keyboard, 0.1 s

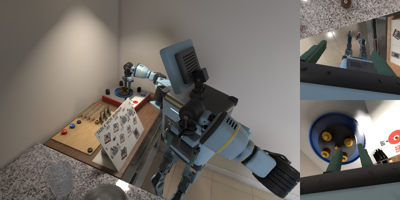R -137 792 1426, -1 100 0, 74 1 -68, 38. L 177 538 463, 0 100 0, -65 0 76, 110. Base. Camera 1825, 5 54 84, 99 -10 0

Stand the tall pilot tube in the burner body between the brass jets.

R> a5 r1 s22 q6
